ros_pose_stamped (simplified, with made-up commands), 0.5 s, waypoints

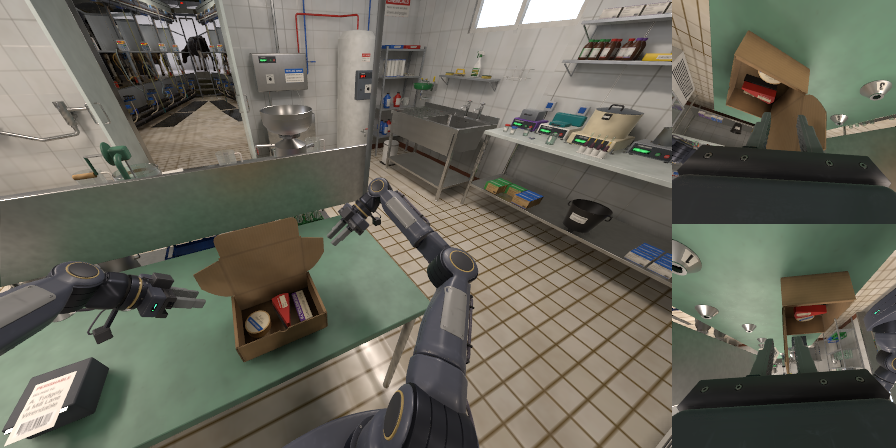R 575 -271 1045, 1 76 -65, -100 1 0, 27. L 510 143 1046, 17 -62 -77, 90 41 -13, 36. Base. Camera 51 -37 1544, 72 -34 -61, -42 -91 0
right_pose: {position: {x: 0.5752, y: -0.2715, z: 1.0452}, orientation: {x: -0.637, y: 0.646, z: 0.295, w: 0.300}}
right_gripper: {position: 0.0273}
left_pose: {position: {x: 0.5096, y: 0.1433, z: 1.0459}, orientation: {x: 0.492, y: 0.802, z: -0.231, w: 0.248}}
left_gripper: {position: 0.0359}
base: {forward: 0.0000, left: 0.0000, turn_left: 0.000}

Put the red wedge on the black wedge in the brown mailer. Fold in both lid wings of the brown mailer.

right_pose: {position: {x: 0.5758, y: -0.2713, z: 1.0448}, orientation: {x: -0.637, y: 0.646, z: 0.296, w: 0.299}}
left_pose: {position: {x: 0.5808, y: 0.1758, z: 1.0465}, orientation: {x: 0.641, y: 0.640, z: -0.302, w: 0.296}}
left_gripper: {position: 0.0269}
base: {forward: 0.0000, left: -0.0002, turn_left: 0.000}
